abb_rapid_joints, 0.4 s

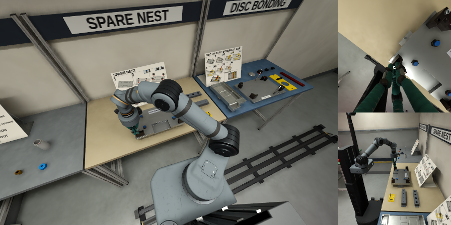R joints 52 -105 50 72 -19 68 125, 437 238 106, 0 0 -100, 100 -3 0, 8. Torso joints 819. Base. Head -17 52. Camera 13 147 786, 59 -18 -78, -29 -96 0
MoveAbsJ [52.4,-104.7,49.8,71.9,-18.9,68.3,125.4], vmax, fine, tool0;
g_MoveTo 8.4;
Set_torso [818.6];
Set_base [0.0,0.0,0.0];
Set_head [-16.7,51.6];

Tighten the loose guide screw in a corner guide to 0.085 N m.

MoveAbsJ [54.8,-107.0,51.1,68.7,-19.8,70.8,141.2], vmax, fine, tool0;
g_MoveTo 0.0;
Set_torso [816.5];
